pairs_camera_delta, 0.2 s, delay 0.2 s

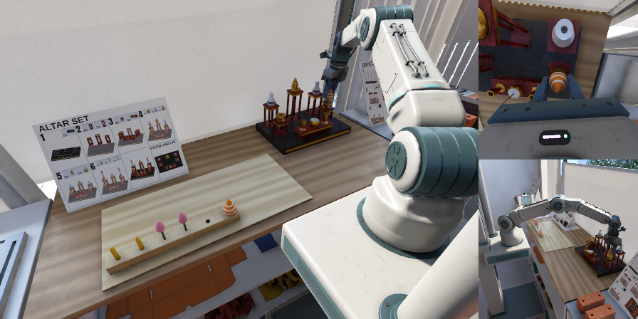R 403 -295 1065, -3 72 69, 82 -38 43, 37. Base. Camera 587, -6 -80 -60

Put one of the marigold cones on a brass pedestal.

position x=+0 y=+9 z=+6 grip=-2 | base forward=+0 left=+0 turn_left=+0.0
